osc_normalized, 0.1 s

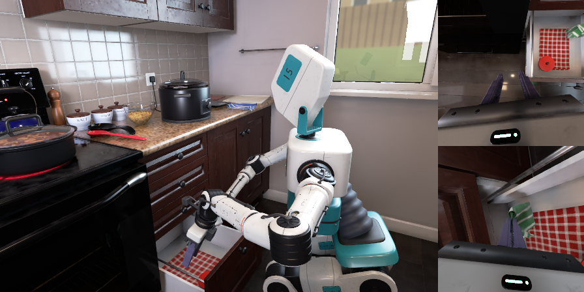R 579 -140 391, 58 -42 -70, -50 49 -71, 4. L 443 341 580, 37 -5 -93, -13 -99 0, 45. Base. Camera 116 1051 1226, 27 -91 -31, -96 -27 -3

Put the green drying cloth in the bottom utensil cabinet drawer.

[0.012, -0.013, -0.022, -0.001, -0.002, -0.010, 1.00, 0.000, 0.000, 0.000, 0.000, 0.000, 0.000, 0.29, 0.000, 0.000, 0.000]
